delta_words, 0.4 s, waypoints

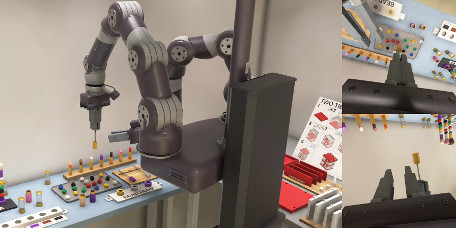R -172 694 1726, -94 28 20, -22 -4 -97, 26. L -233 643 1693, 1 100 0, -70 0 -71, 3. Base. Camera 902, 2 33 94, 100 -5 0

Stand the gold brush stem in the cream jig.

R right 27 down 16 away 45 tipnear 8 cw 8 tipright 20 L right 10 down 9 near 3 cw 1 close 3
